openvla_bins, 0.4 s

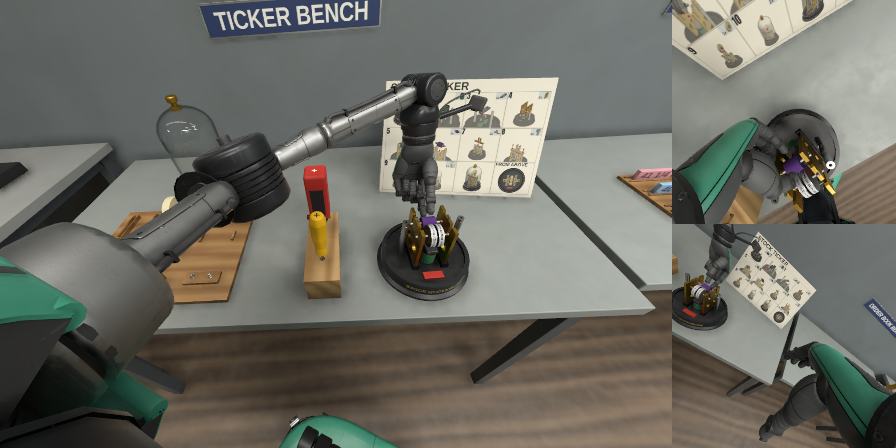R 482 40 181, 6 70 71, 6 -72 70, 96, tips 15 -12 123, 21 106 124, 4 106 125, -13 107 122, -28 104 102. L 186 -30 511, 10 99 -9, -4 -8 -100, 18, tips 15 -24 124, 15 -70 126, 6 -43 72, -10 -40 66, -21 -39 59. Base. Head 24 38. Camera 1283, -6 -70 -71

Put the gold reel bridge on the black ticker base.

128 128 128 128 128 128 255 128 128 128 128 128 128 128 128 128 128 128 128 128 128 128 124 82 98 128 128 128 48 128 128 128 128 128 128 128 128 129 128 128 128 128 128 128 128 128 128 128 128
